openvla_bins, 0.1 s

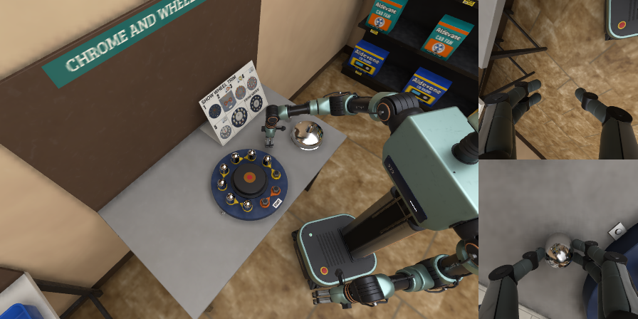R 164 -107 1519, -1 50 87, 6 86 -50, 39, tips 0 -29 145, 12 29 147, -12 27 147. L 321 527 1003, -34 54 77, 94 19 28, 52, tips 0 35 146, 12 -34 146, -12 -34 146. Base. Camera 1292, 0 -50 -87

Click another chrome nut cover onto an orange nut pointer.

128 128 128 128 128 128 42 128 134 125 128 123 126 128 123 126 128 128 128 128 128 128 107 128 128 128 128 128 128 128 128 128 128 128 128
